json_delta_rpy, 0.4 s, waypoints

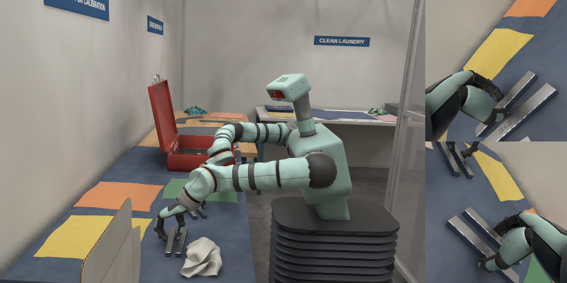R 517 240 13, 0 0 -100, 92 39 0, 55, tips 13 6 105, 18 73 106, 4 74 105. L 557 477 20, 0 0 -100, -100 0 0, 19, tips 13 -22 104, 18 -52 105, 9 -53 105. Base. Camera 401 1452 528, 5 -97 -23, -100 -6 4

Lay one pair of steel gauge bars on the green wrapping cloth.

{"right": {"position": {"x": -0.1, "y": 0.0, "z": 0.1}, "grip": 0.57, "thumb": {"thumb_x": 0.0, "thumb_y": 2.0, "thumb_z": 0.0}, "index": {"index_x": 0.2, "index_y": -5.3, "index_z": 0.0}, "middle": {"middle_x": 0.0, "middle_y": -6.0, "middle_z": 0.0}}, "left": {"position": {"x": -1.0, "y": -0.2, "z": 15.1}, "grip": 0.27, "thumb": {"thumb_x": -0.7, "thumb_y": 0.9, "thumb_z": 0.5}, "index": {"index_x": -0.8, "index_y": -4.5, "index_z": 0.0}, "middle": {"middle_x": -3.3, "middle_y": -3.7, "middle_z": 0.0}}}
